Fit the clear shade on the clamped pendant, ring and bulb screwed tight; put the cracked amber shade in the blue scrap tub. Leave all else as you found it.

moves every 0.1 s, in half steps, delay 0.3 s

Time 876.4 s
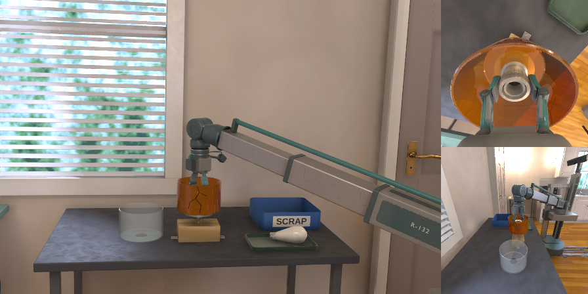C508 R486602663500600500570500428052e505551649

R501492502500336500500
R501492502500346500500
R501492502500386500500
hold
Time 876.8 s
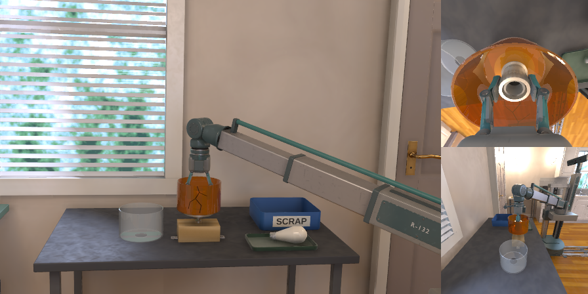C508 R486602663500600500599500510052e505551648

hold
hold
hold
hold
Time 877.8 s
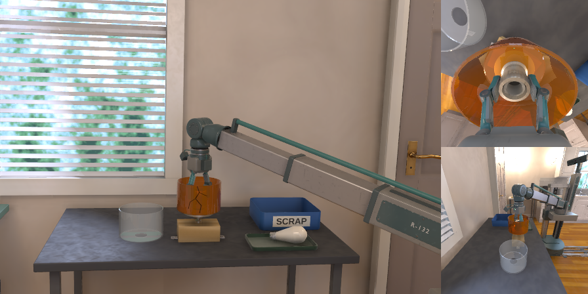C508 R486602663500600500576500565052e505551648

hold
R500500500500526500500
R500502500500568500500
R500502500500610500500
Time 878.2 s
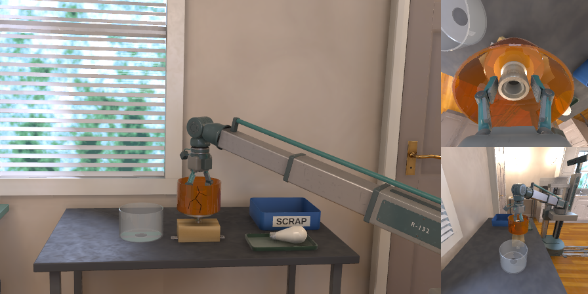C508 R486601663500600500575500566063e505550649

R500504500500634500500
R500504500500644500500
R500504500500646500500
R500502500500648500500
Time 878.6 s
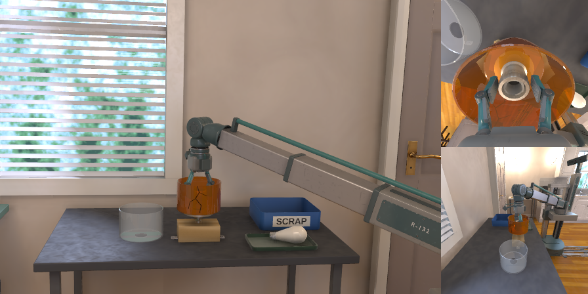C508 R486601663500600500591500541063e505550649

R500502500500648500500
R500500500500648500500
R500500500500648500500
R500500500500624500500
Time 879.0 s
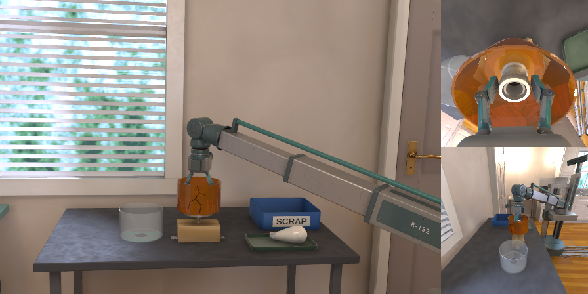C508 R486602663500600500593500463063e505551649

R500500500500580500500
R500500500500540500483
hold
hold
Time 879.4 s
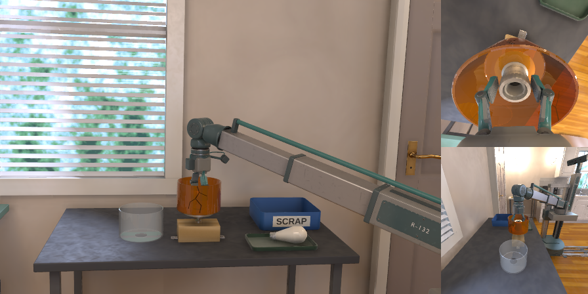C508 R486602663500600500539500408063e505551649

hold
hold
hold
hold
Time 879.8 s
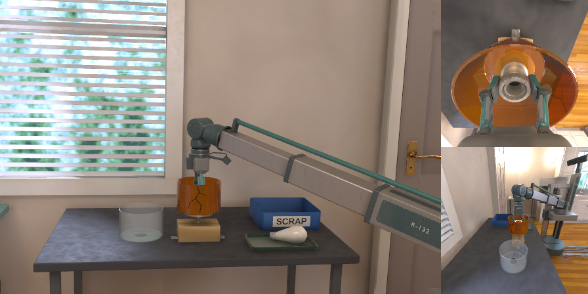C508 R486602663500600500522500402053e505551649

R498500501500500500490
hold
hold
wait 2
R498498501500454500500
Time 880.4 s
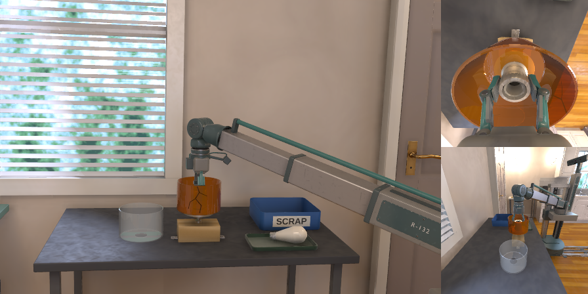C508 R486602663500600500522500402052e505551649

R498496501500408500500
R500494500500372500500
R500492500500358500500
R500492500500352500500
R500492500500352500500
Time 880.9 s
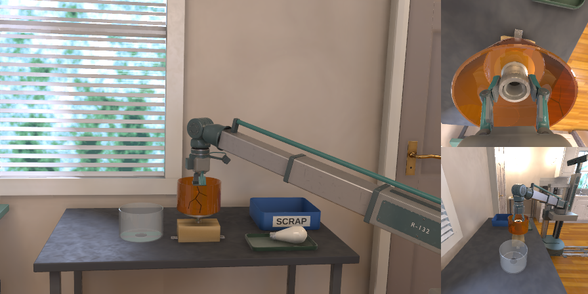C508 R486602663500600500540500408052e505551649

R500492500500352500500
R500492500500352500500
R500492500500352500500
R500492500500358500500
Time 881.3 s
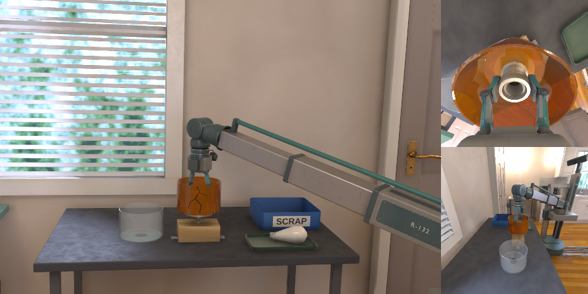C508 R486602663500600500594500465052e505551649

R500500500500396500500
hold
hold
R500500500500492500500
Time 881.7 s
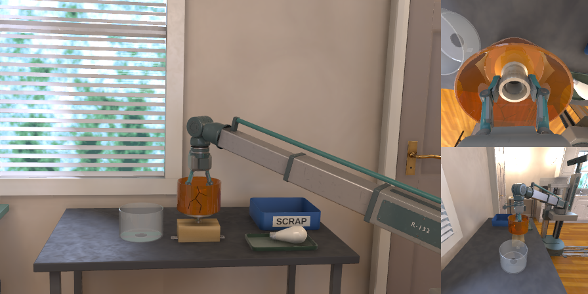C508 R486600663500600500590500544052e505550649

hold
R500500500
hold
R500494500
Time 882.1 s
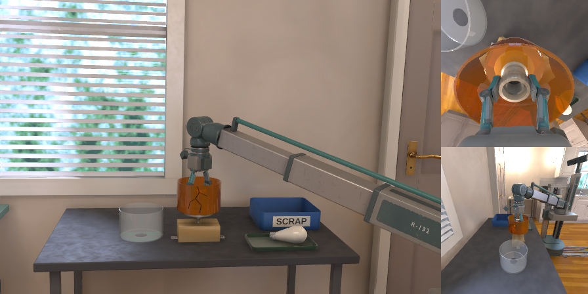C508 R486601663500600500576500565052e505550649

R500482500
R500460500
R500434500
R500412500
R500396500
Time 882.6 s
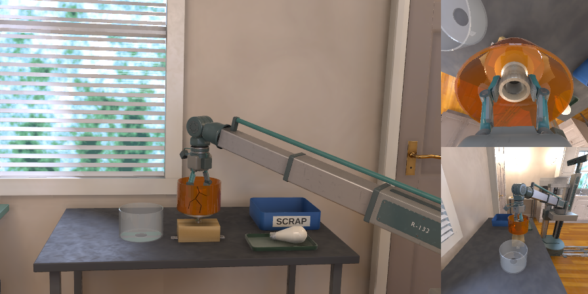C508 R486600663500600500576500566052e505549649

R508394498502502504500
R521400493506506508500
R548418484511514517500
R579442475518522527500
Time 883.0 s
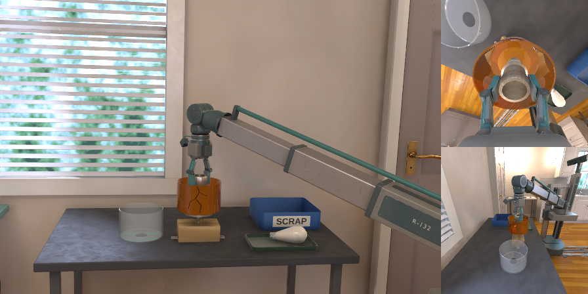C508 R486588663500600500576500565052e505538649

R606470465519530533500
R626496460517534532500
R633520456509536522500
R634542455502536512500
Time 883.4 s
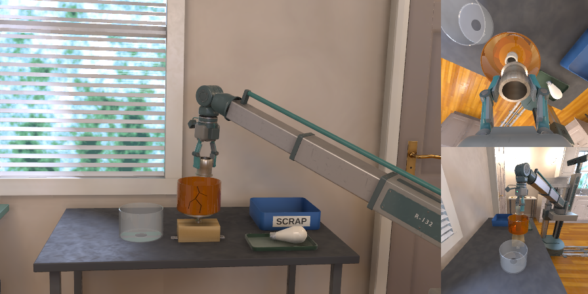C508 R492574661493600506579502561052e514526644

R625564458495536503500
R613586462487532493500
R600604466483528484500
R588618470478524480500
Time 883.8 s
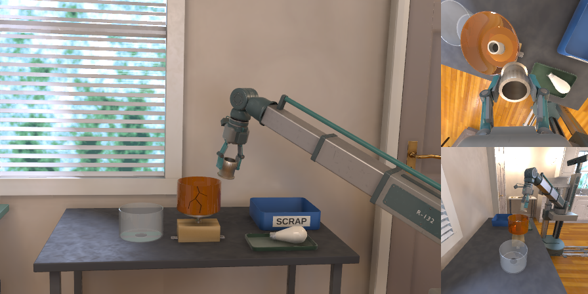C508 R512575654481597515589511545052e541530631

R578624473479520477500
R567622477480518479500
R552606482485514483500
R534578487489510488500
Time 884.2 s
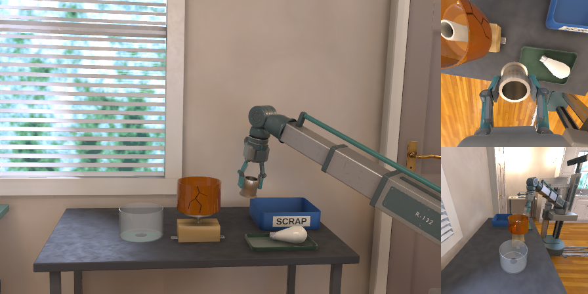C508 R529590649488599510596508528052e554543628

R519550493
hold
R504510500
hold
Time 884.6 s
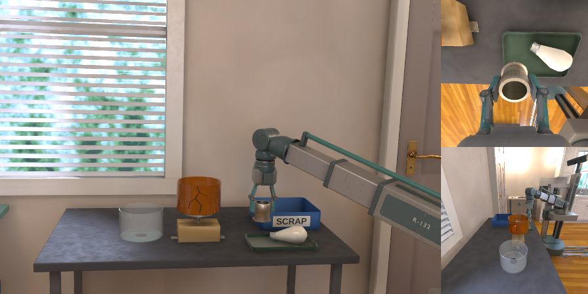C508 R539608645499600501598501520052e557558629

hold
hold
R500508500
R500516500
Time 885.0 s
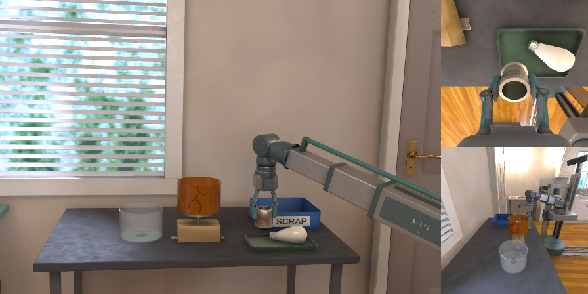C508 R540612645500600500598500519052e558561629

R500534500
R500550500
R500562500
R500566500
R500560500
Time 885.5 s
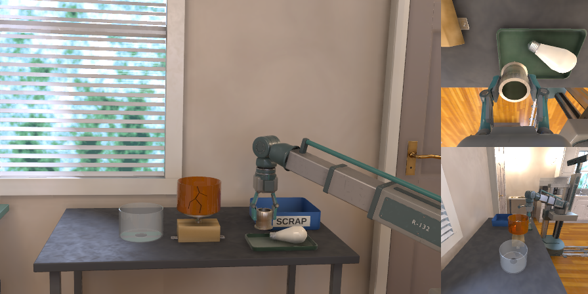C508 R540614645500600500598500519052e558563629

R500550500
R500536500
R500522500
R500510500
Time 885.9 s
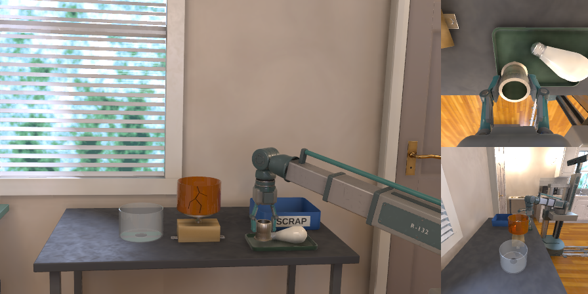C508 R540624645500600500598500519052e558572629

hold
hold
hold
R500500500500500500514
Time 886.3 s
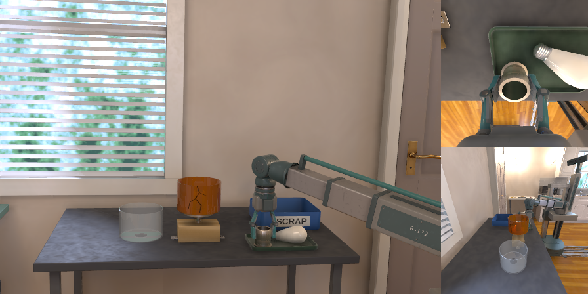C508 R540629645500600500598500519052e558576629

hold
hold
hold
hold
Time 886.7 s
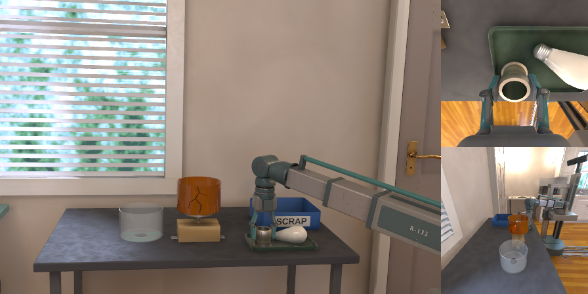C508 R540629645500600500598500519056e558576629

hold
R500488500
R500472500
R497442499
R493416499503498501497
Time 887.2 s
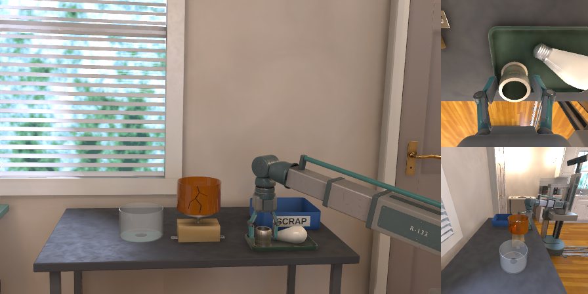C508 R540629645500600500598500519066e558576629

R478396500506496503500
R462382501511492508494
R443376503515488512500
R428372504522484516496
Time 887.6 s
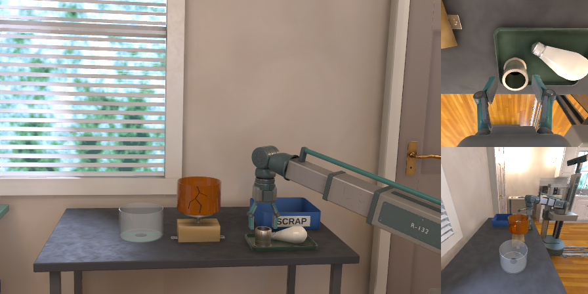C508 R539619645500600501598500519067e558570629

R414376504525480518500
R405382504530480518494
R391400502533476521500
R377418503539474523493
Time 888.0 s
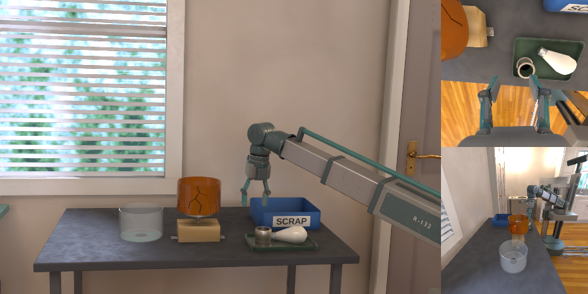C508 R530599646493599510596504526057e553553626

R364436503543472523500
R354452506548472523493
R350470506552470523500
R350486506554472522495
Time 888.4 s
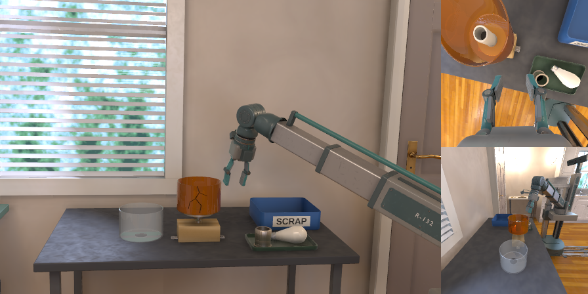C508 R512584646479594526591509540045e544540619

R362504508550474519500
R381520510542480516500
R413540514531486511500
R439552518
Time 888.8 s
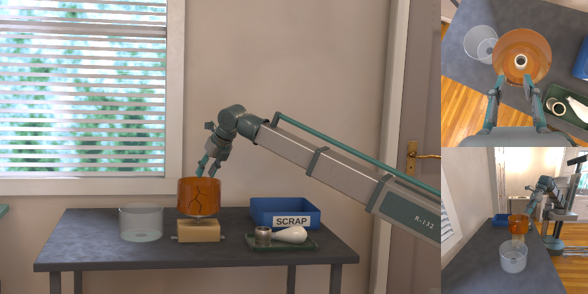C508 R488579647463581547583505556035e531541610

R463560519
R474558520
R484550517
R491536514
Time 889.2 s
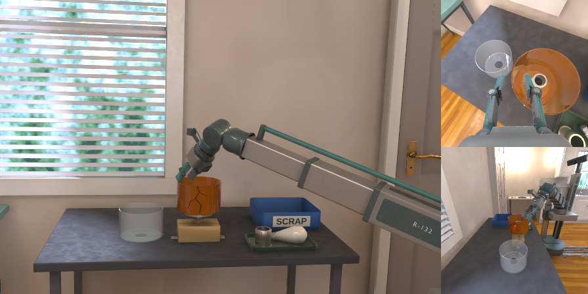C508 R474585650455570556578500562035e522551607

hold
R497510504
hold
hold
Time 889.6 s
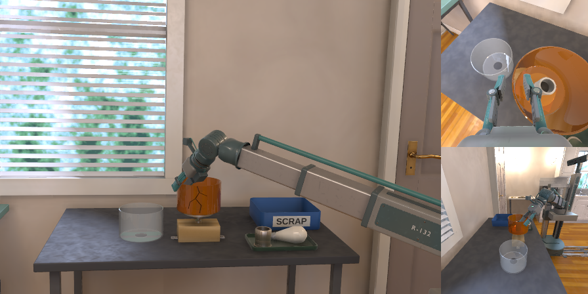C508 R471592652455569556578500563035e519558609

hold
R500500500502500499465
hold
hold
hold
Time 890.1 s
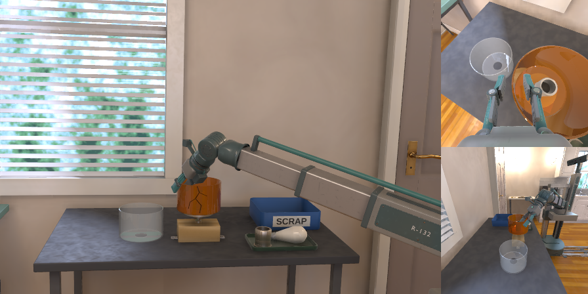C508 R471593652455569556578500563035e518559609

hold
hold
R502498499500500500500
hold
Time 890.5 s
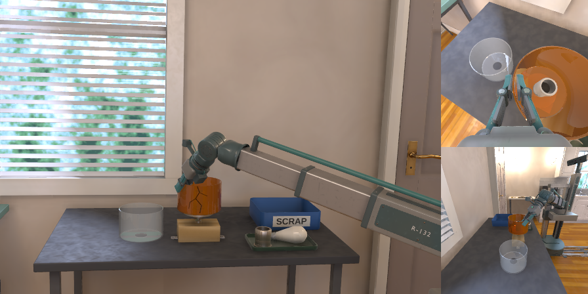C508 R471593652455569556578500563008e518560609

hold
hold
hold
hold
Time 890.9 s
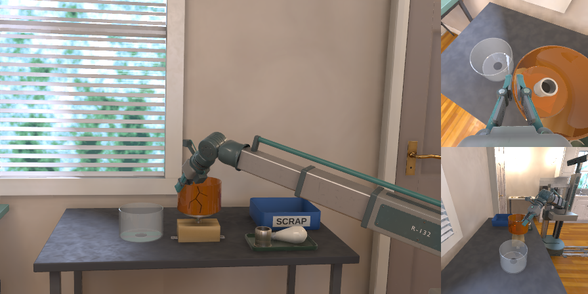C508 R471593652454569556578501563007e519560609

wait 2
R502484499
R502470499
R502440499
R500416500
R502396499
R505390502
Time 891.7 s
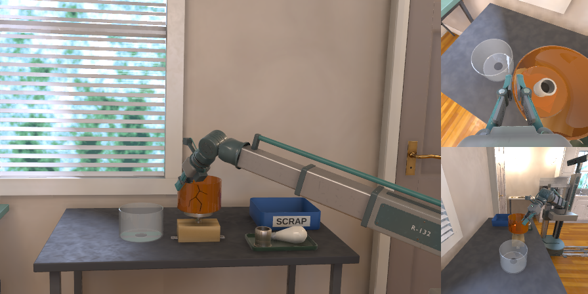C508 R471591652454569556578501563007e519558609

R521402514502502499500
R541422531501506497500
R566450554501510497500
R590476573501514497500
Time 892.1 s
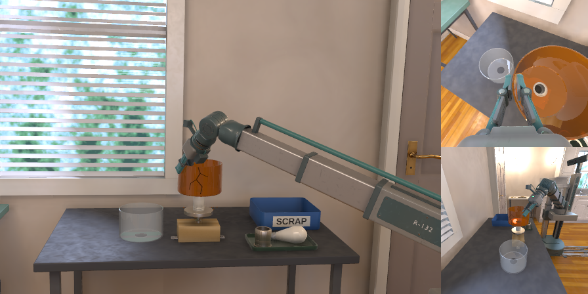C508 R472575652454569556578501562007e518545609

R608498586501518497500
R614510590501518497500
R614524590501518497500
R614536590501518497500
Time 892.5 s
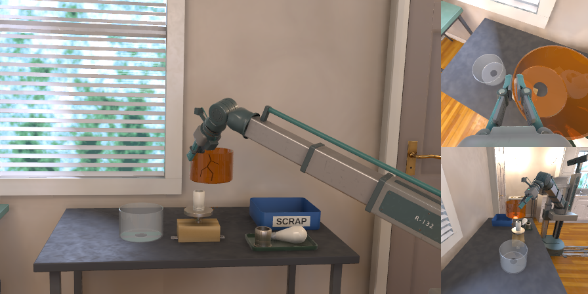C508 R482568661458570558581501558007e524537615

R611546589501520497500
R610552587501520497500
R610554587501520497500
R610556587501518497500
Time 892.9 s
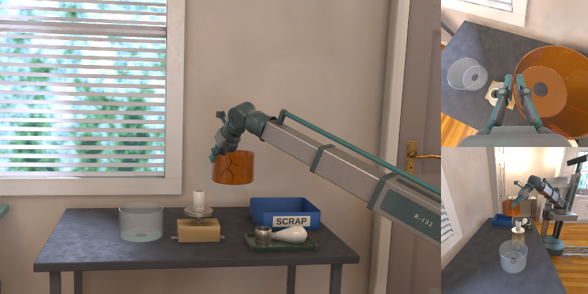C508 R500572676464570561587501550007e538540626

R610552587503518496500
R611548589504518498500
R613544588504520498500
R613540588504520498500
